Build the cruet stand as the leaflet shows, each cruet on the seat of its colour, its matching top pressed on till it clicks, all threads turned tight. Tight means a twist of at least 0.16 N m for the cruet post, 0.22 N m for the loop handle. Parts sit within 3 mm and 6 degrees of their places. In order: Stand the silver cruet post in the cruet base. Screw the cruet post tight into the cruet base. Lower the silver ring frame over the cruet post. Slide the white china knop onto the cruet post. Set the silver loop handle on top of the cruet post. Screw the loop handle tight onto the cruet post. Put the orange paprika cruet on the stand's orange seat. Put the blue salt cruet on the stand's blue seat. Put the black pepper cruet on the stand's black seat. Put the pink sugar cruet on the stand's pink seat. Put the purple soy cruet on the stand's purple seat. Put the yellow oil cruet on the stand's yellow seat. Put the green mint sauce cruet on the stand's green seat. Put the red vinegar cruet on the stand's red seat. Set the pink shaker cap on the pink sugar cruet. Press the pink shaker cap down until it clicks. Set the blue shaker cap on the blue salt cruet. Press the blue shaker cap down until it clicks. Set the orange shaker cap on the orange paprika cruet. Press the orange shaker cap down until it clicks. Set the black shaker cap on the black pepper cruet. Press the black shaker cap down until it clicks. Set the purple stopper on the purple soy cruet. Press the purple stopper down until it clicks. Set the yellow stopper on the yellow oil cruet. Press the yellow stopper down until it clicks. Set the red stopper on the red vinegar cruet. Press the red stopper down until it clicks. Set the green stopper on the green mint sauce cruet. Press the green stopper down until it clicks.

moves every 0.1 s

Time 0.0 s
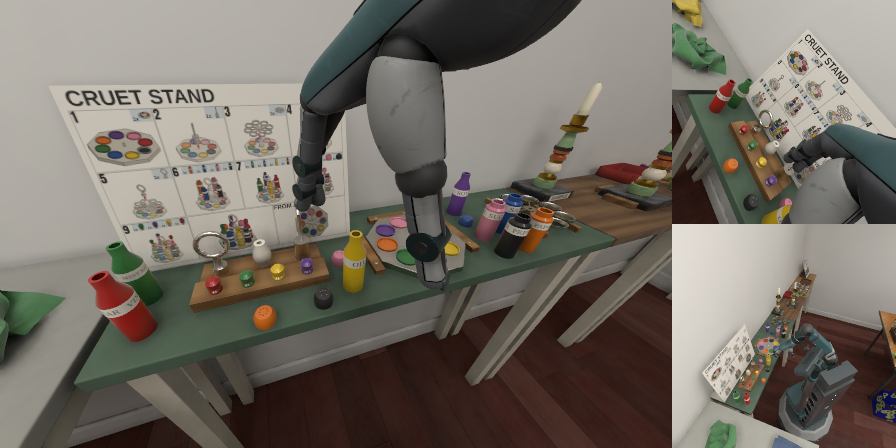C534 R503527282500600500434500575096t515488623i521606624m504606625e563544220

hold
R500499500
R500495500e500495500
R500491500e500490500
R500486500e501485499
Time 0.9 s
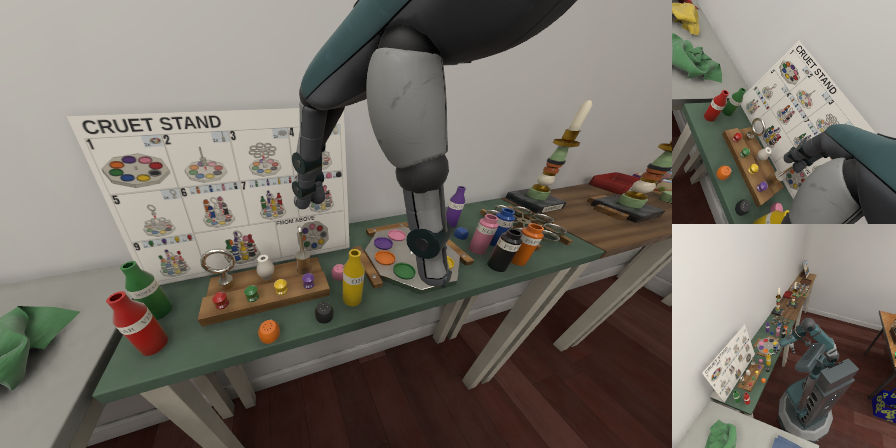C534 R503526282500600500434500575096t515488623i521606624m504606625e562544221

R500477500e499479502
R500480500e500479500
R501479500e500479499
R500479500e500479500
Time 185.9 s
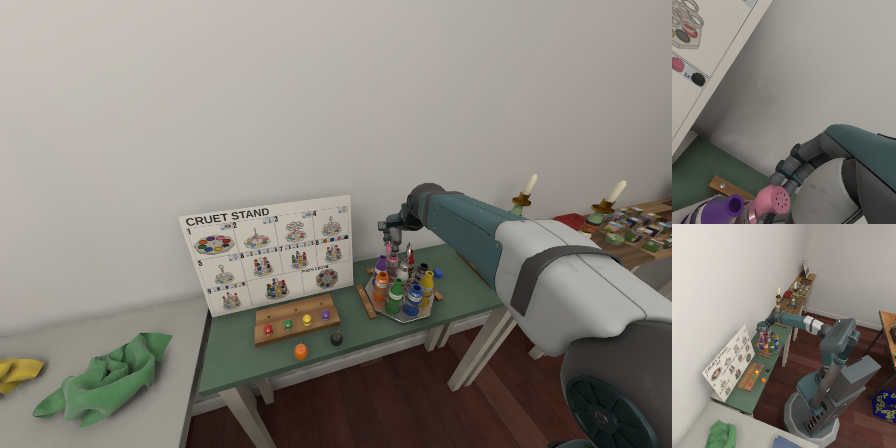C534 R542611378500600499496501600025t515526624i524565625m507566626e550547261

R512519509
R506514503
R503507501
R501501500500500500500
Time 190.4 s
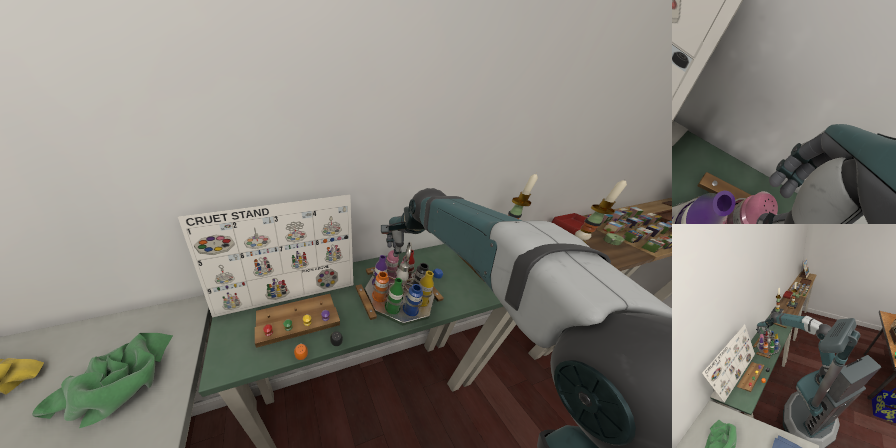C534 R544614379500600500497500600025t515526624i524566626m507566626e551548263

Rt500504500i500494500m500494500
Rt500504500i500494500m500494500
Rt500505500i500494500m500494500
Rt500505500i500494500m500494500
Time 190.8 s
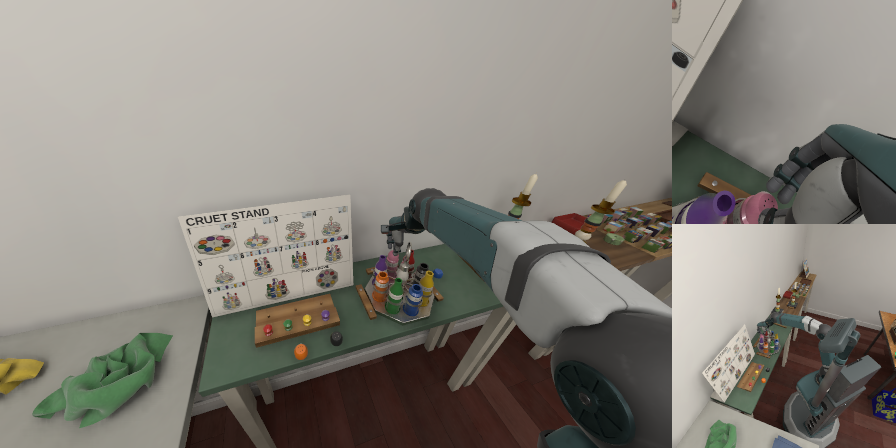C534 R544614379500600500497500600013t515531624i524559626m507559626e551548263

Rt500505500i500493499m500494499
Rt500505500i500493499m500493499
Rt500505500i500494500
Rt500505500
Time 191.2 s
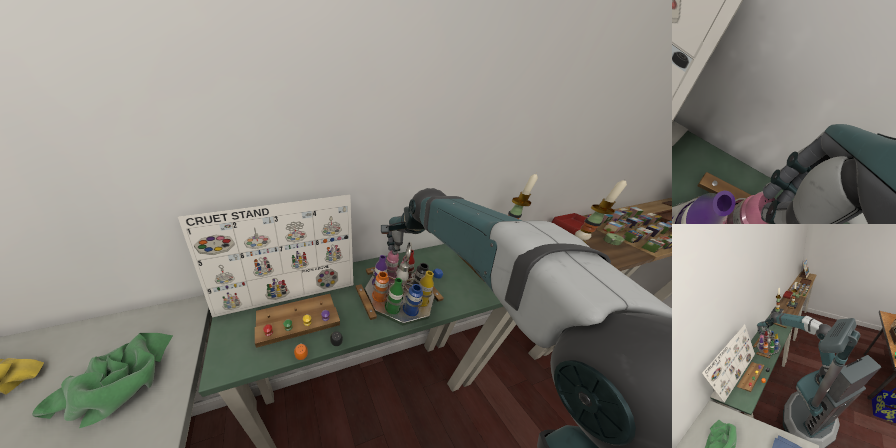C534 R544614379500600500497500600000t515537625i524552626m507551625e551548263

R500501500t500505500
R500504500t500505500
R500506500t500502499m500499500
R500508500t500506498i499497499m499497499
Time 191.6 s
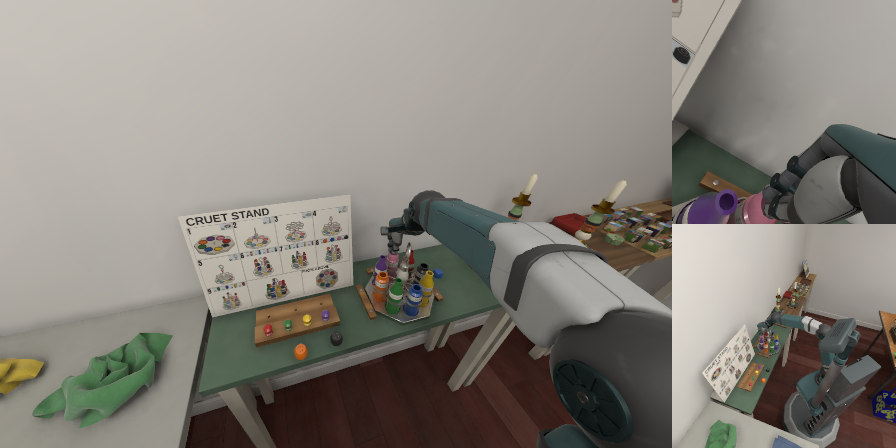C534 R544615380500600501497499600000t515540625i524551626m507550625e551548263

R500510499
R500514499499500500500
R500517499t501506498i499497499
R500521500t501506498
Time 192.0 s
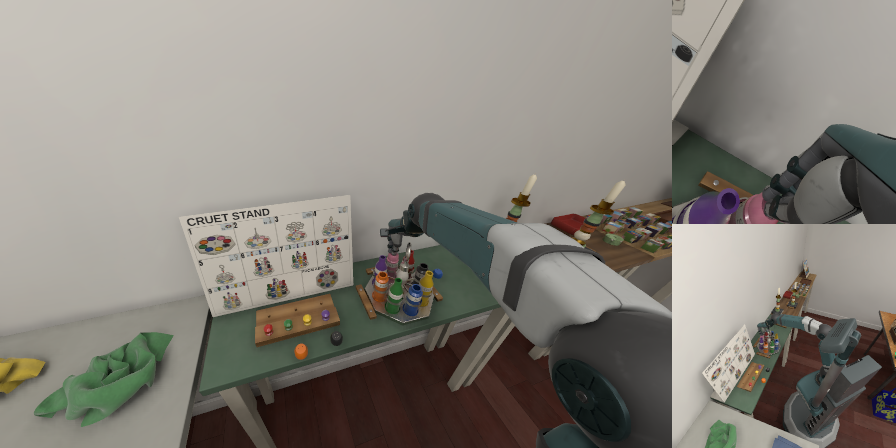C534 R544616380500600502497498600000t515541624i524549625m506550624e551548264

R500522500m500498500
R501522500
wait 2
R501515500
R501507500
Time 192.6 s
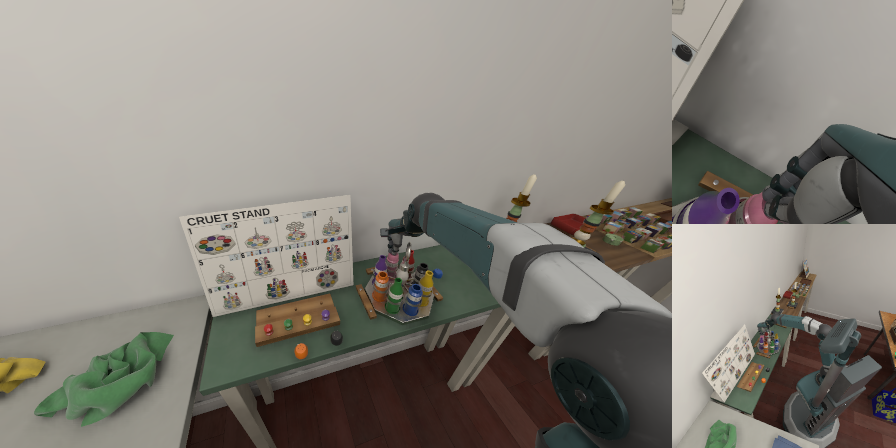C534 R544616380500600501497499600000t515541624i524549625m506550624e551548264

R501499500
R501493499
R500492499
Rm500498499
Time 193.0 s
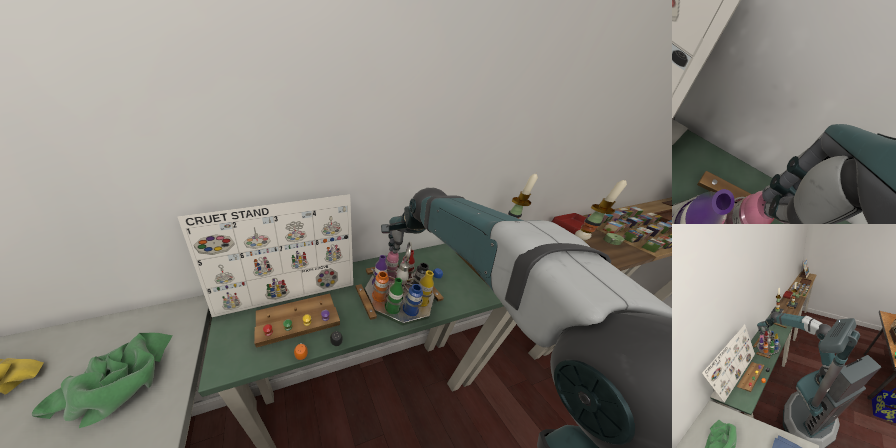C534 R544613379500600500497500600000t515541624i524549625m506549625e551548263

R499499500
hold
R500498501i499498499
R502492505t500499499i501507501m500505500
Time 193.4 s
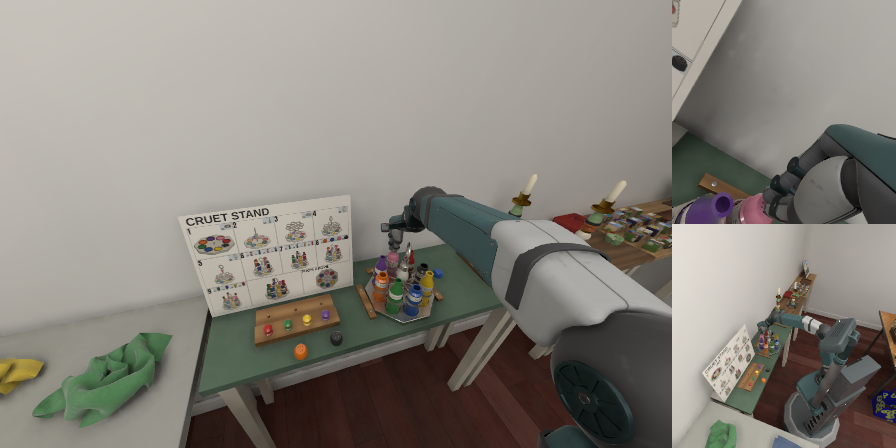C534 R544613380500600500497500600000t515541624i523549625m506549625e551548263

R505486509500501500500t500487501i502515502m500516501
R513486513501503501500t500480501i502525502m501520501
R521490516501506501500t500481501i501522500m500520501
R533499514501508501500i499515498m500512500
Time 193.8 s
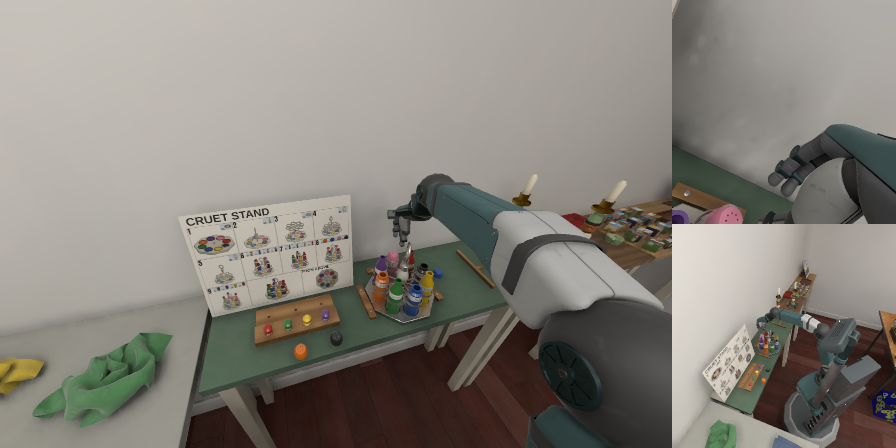C534 R550607385499600501503499600033t515522625i525570627m507571626e552549267

R543508511501509501500i499506498
R548517505501510501500
R549524500501511501500
R548530496502510501500
